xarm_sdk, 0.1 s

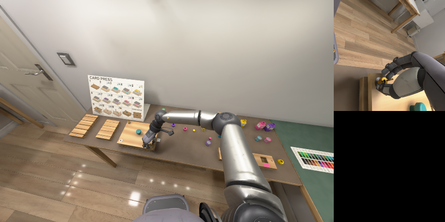R 417 63 872, -1 0 -100, -56 83 0, 16, tips 13 25 105, 20 54 105, 5 54 105, -8 34 55. Base. Head -5 49. Camera 129 -8 1492, 66 -6 -75, -9 -100 0
arm.set_servo_cartesian([416.8, 62.6, 872.3, 179.8, -0.3, -145.8])
arm.set_gripper_position(174)
arm.move_thumb(12.6, 24.6, 104.5)
arm.move_index(20.1, 53.6, 105.1)
arm.move_middle(5.5, 53.8, 104.9)
arm.move_ring(-8.1, 33.6, 55.3)
base.move(0.0, 0.0, 0.0)
head.move(-5.0, 48.7)

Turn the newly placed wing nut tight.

arm.set_servo_cartesian([416.7, 62.1, 874.6, 179.7, -0.3, -140.8])
arm.set_gripper_position(171)
arm.move_thumb(14.6, 24.6, 104.5)
arm.move_index(20.1, 55.6, 105.1)
arm.move_middle(5.2, 52.5, 104.6)
arm.move_ring(-8.1, 33.6, 54.7)
